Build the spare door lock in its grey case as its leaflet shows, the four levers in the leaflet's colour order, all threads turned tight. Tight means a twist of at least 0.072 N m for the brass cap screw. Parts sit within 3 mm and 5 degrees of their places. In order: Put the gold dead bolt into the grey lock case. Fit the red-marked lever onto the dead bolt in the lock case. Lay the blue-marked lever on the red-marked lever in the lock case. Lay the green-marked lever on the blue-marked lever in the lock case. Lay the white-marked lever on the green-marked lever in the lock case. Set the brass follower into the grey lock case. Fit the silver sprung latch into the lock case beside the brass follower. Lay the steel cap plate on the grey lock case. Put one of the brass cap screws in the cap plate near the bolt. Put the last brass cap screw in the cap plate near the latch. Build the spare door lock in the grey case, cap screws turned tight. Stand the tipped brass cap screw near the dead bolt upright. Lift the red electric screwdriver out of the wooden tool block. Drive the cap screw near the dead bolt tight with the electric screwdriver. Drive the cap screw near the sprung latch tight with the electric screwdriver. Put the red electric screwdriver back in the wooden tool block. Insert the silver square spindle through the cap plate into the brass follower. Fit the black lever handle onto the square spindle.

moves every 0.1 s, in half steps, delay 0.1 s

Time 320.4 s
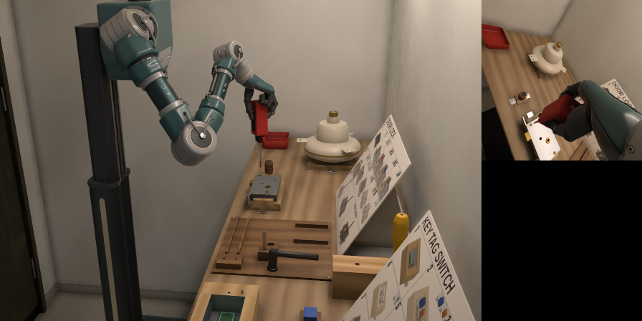C520 R513607657500600499590501544036t515521624i524572625m507572625r490542556l478542551e468604582

hold
R498508497503500501500
R498516492504500502500
R497518495
R497514499
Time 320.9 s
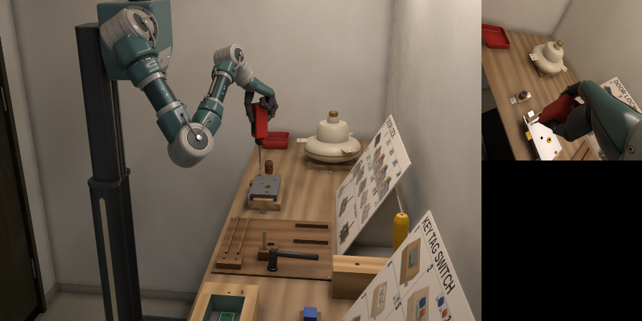C520 R513609656499600500590501544036t515521624i524572625m507572625r490542556l478542551e466605580

R498510504
R498510504
R498510504
R498510501
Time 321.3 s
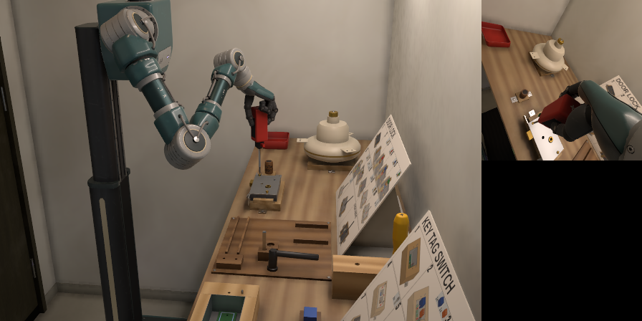C520 R513612656499600500590501544036t515521624i524572625m507572625r490542556l478542551e464606579

R498506501
R498504501
R499506503
R499508503t504530490m499485494r500501500
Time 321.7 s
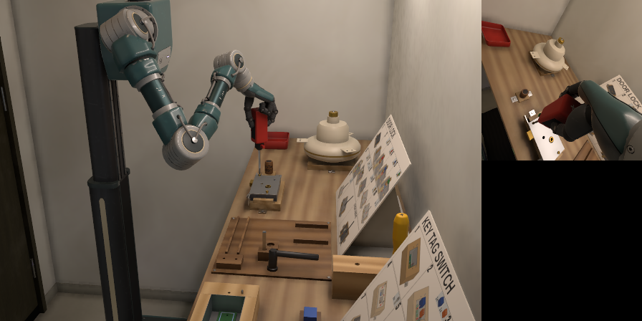C520 R513613656499600501590501544036t515521624i524572625m507572625r490542556l478542551e463606579

hold
hold
hold
hold
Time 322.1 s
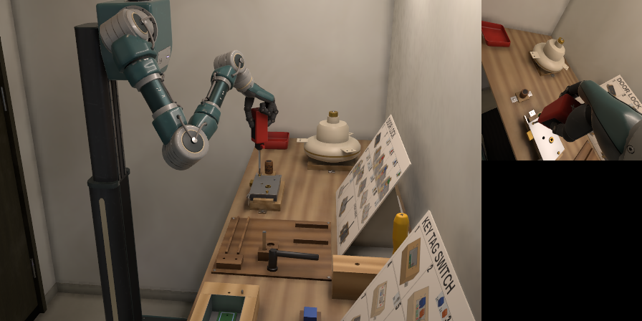C520 R513613656499600501590501544036t516521624i524572625m506572625r490543556l478542551e463606579

hold
hold
hold
R497508502
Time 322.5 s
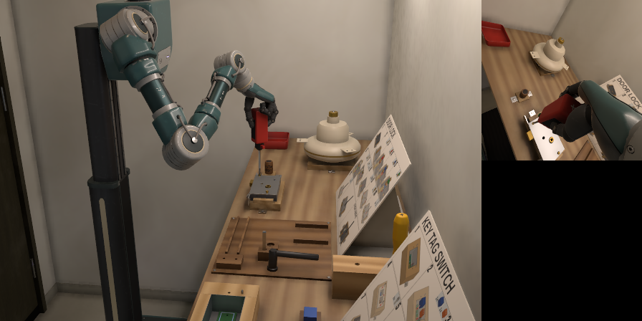C520 R513613656499600501590501544036t516521624i524572625m506572625r490543556l478542551e463606579

hold
hold
hold
hold
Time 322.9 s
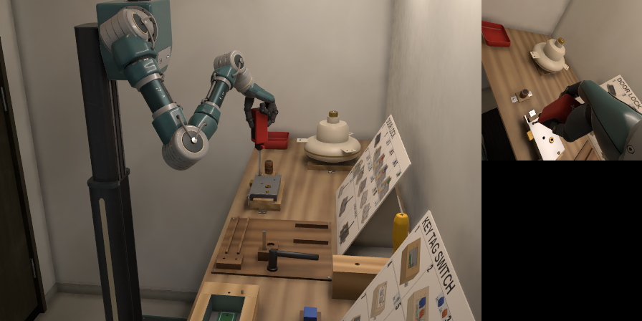C520 R513613656499600501590500544036t516521624i524572625m506572625r490543556l478542551e463606579

hold
hold
hold
hold
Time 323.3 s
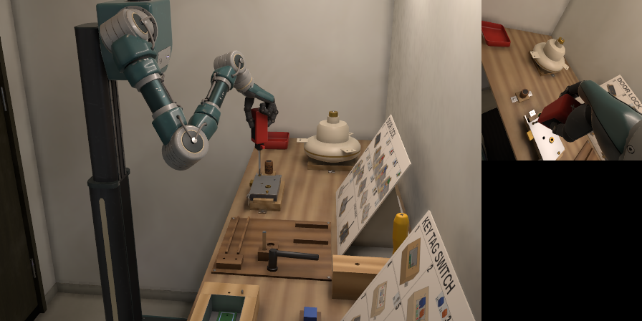C520 R513613656499600501590501544036t516521624i524572625m506572625r490543556l478542551e463606579

hold
Rt502530491m499486495
hold
R498508501
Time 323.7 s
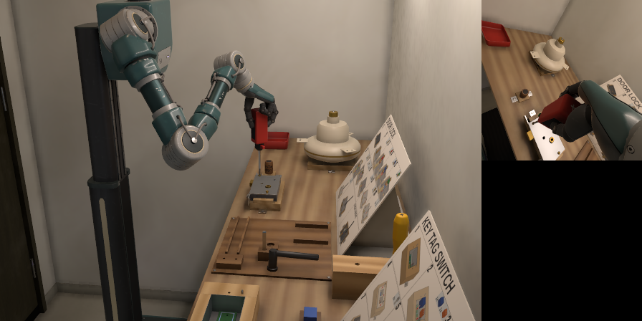C520 R513613656499600501590501544036t516521624i524572625m506572625r490543556l478542551e463606578

hold
hold
hold
hold
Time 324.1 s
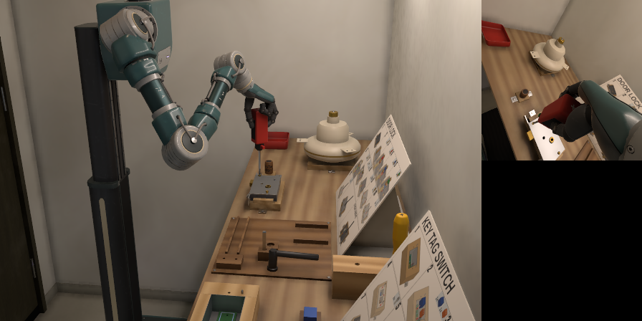C520 R513613656499600501590501544036t516521624i524572625m506572625r490543556l478542551e462606578

hold
R497508502
hold
hold
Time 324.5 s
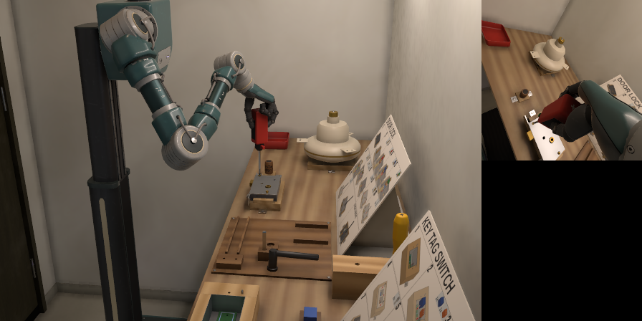C520 R513613656499600501590501544036t516521624i524572625m506572625r490543556l478542551e462606578

hold
hold
hold
hold
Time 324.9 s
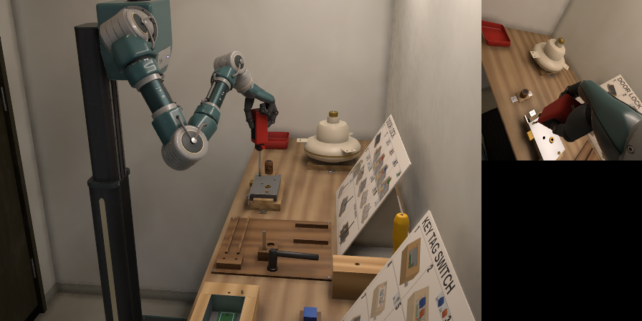C520 R513613656499600501590501544036t516521624i524572625m506572625r490543556l478542551e462606578

hold
hold
hold
hold
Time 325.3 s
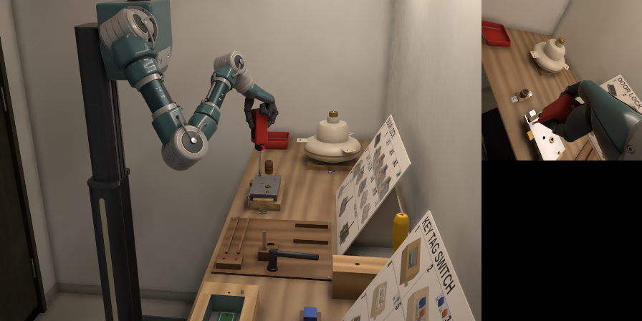C520 R513613656499600501590501544036t516521624i524572625m506572625r490543556l478542551e462606578

hold
hold
hold
hold
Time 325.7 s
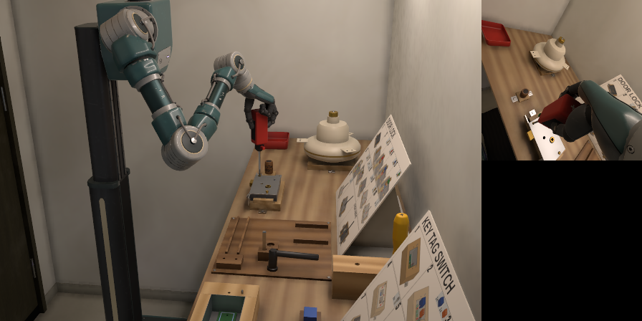C520 R513614656499600501590501544036t515521624i524572625m506572625r490543556l478542551e462606578

hold
hold
hold
hold
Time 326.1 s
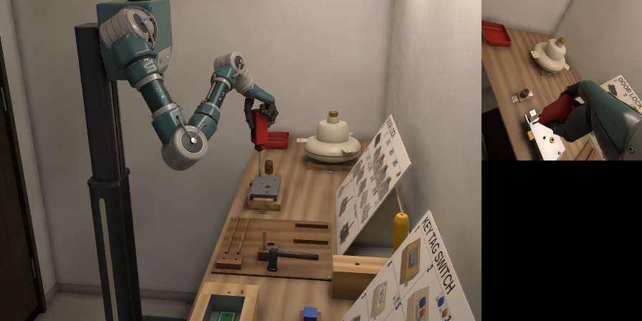C520 R513614656499600501589501545036t514521624i524572625m506572625r490543556l478542551e462606578

R498506501
hold
hold
hold
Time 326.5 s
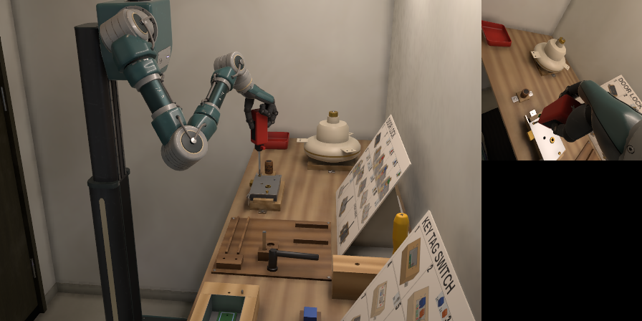C520 R513614656499600501589501545036t513521624i524571625m506572625r490543556l478542551e462606578

R500508500
R500510500
Rt507532490
hold
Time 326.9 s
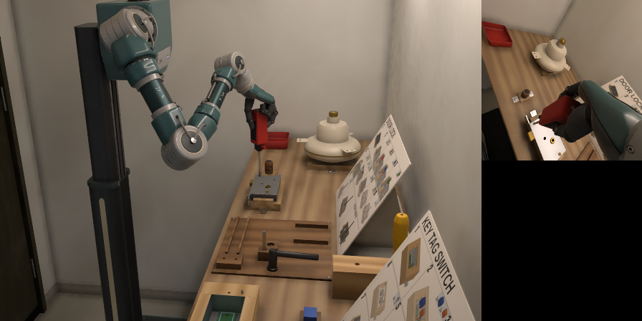C520 R513614656498600501589501546036t511520624i525570625m507572625r489544556l478542551e462606578

Rt510532490
hold
Rt513533490i497489497m498485495
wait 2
Rt514533490
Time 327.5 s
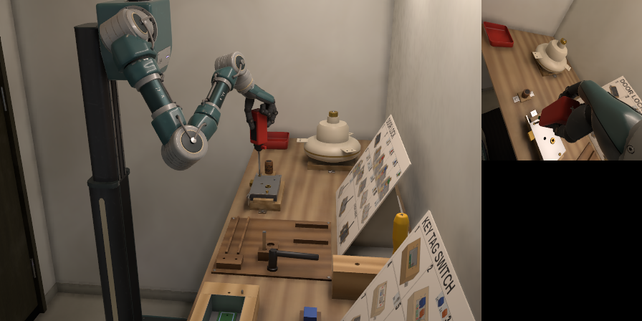C520 R512614656498600501588501547036t510520624i524569625m508573625r489544556l478542551e462606578

hold
hold
Rt515533490
hold
Rt516534489
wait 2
R499504498499498498500t517534489m498484495
R499500498499492498500
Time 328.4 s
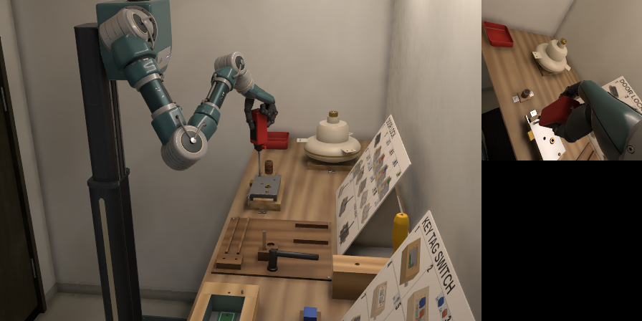C520 R512614656498600501588501547036t511520624i524569625m508573625r489544556l478542551e462606578

R500498500499486498500
R498498501497486499500
R498496501500486500500t515533489i498486496
R498494504500488500500
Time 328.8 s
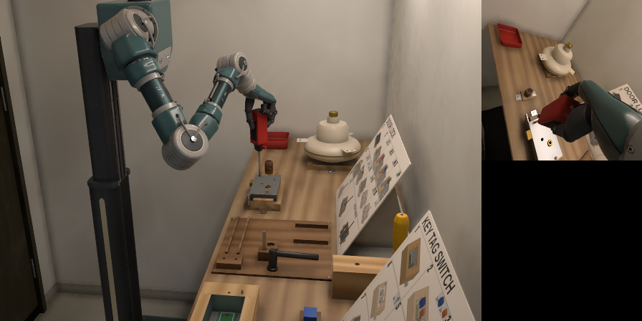C520 R513614655499600500582501557036t515520624i524571625m507573625r490543556l478542551e463604575

R498490504
R498486504
R498476504500502500500
R497464502t509532489
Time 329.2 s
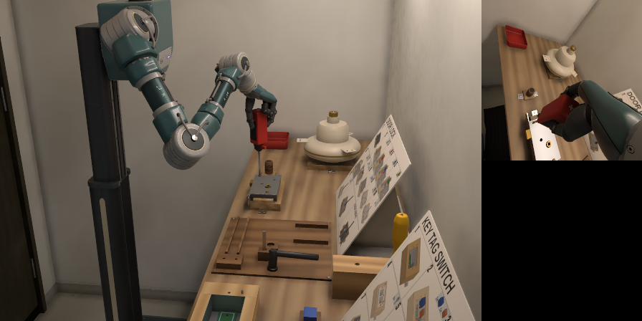C520 R513613655498600500579501561036t518520624i524571625m507572625r490543556l478542551e463603574

R499446494502506499500t500531490i498485496m499485494
R501436481501512497500
R505450453500520500500
R510490425499528503500
